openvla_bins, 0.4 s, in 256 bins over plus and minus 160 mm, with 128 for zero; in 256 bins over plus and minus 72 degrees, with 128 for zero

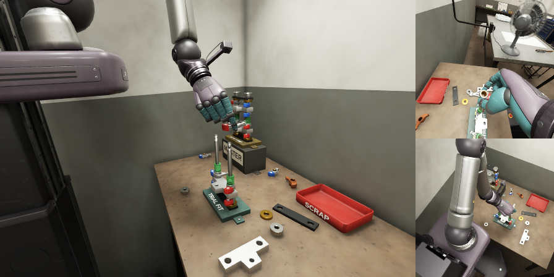R 62 -36 472, 48 83 29, 6 30 -95, 7, tips 15 32 124, 16 63 125, 7 45 63, -10 43 56, -22 41 51. Base. Camera 372, -6 -95 -30

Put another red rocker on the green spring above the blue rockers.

95 127 160 130 157 138 0 129 128 128 128 128 128 128 128 128 128 128 128 128 128 128 128 128 128
